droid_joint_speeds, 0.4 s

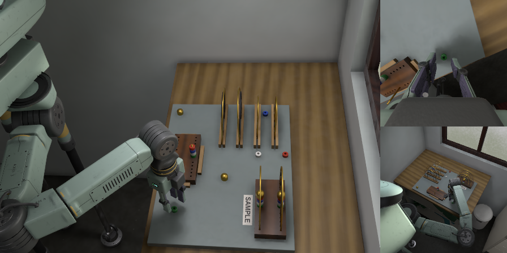R joints 65 95 -81 128 -80 93 -106, 601 -2 67, 0 0 -100, -18 -98 0, 34. Torso joints 554. Base. Camera 1046 -574 1126, -36 57 -74, 90 43 -10

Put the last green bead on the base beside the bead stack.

[0.00, -0.05, -0.09, 0.02, -0.09, -0.04, 0.00, 0.72, 0.000, 0.000, 0.000, 0.000]
